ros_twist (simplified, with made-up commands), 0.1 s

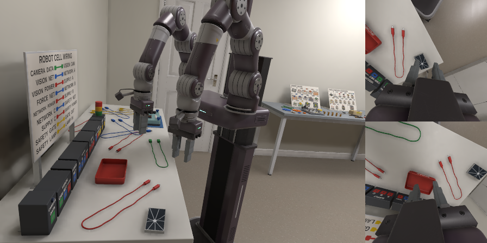R 408 12 1006, 1 0 -100, -12 99 0, 35. L 365 261 1001, -1 0 -100, -42 91 0, 35. Base. Camera 756 816 1322, -54 -79 -29, -84 53 12

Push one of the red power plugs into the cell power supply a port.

right_twist: {linear: {x: 0.006, y: 0.108, z: -0.147}, angular: {x: -0.01, y: 0.01, z: 0.40}}
right_gripper: {position: 0.035}
left_twist: {linear: {x: -0.001, y: -0.106, z: -0.158}, angular: {x: 0.00, y: 0.00, z: 0.00}}
left_gripper: {position: 0.035}
cmd_vel: {linear: {x: 0.000, y: 0.000}, angular: {z: 0.00}}
